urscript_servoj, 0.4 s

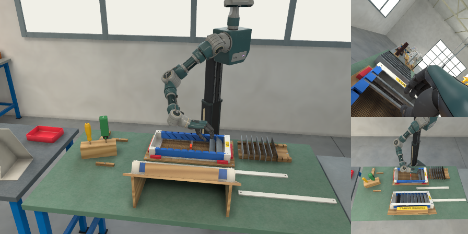R joints -32 46 27 76 -50 69 71, 330 -441 95, 42 33 -84, 55 65 53, 21, tips 13 23 124, 21 59 125, 4 60 125, -12 68 121, -28 70 109. Torso joints 881. Base. Camera 1384 -1490 926, -71 55 -43, 61 79 0
servoj([-0.5581, 0.7979, 0.4665, 1.3307, -0.8714, 1.2085, 1.2324])
rq_move(198)
set_thumb([0.013, 0.023, 0.124])
set_index([0.021, 0.059, 0.125])
set_middle([0.004, 0.060, 0.125])
set_ring([-0.012, 0.068, 0.121])
set_little([-0.028, 0.070, 0.109])
set_torso([0.881])
set_base([0.000, 0.000, 0.0000])

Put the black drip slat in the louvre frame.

servoj([-0.5691, 0.8041, 0.4774, 1.3444, -0.8657, 1.2072, 1.2431])
set_thumb([0.012, 0.022, 0.124])
set_index([0.020, 0.059, 0.125])
set_ring([-0.012, 0.068, 0.122])
set_base([0.000, 0.000, 0.0005])
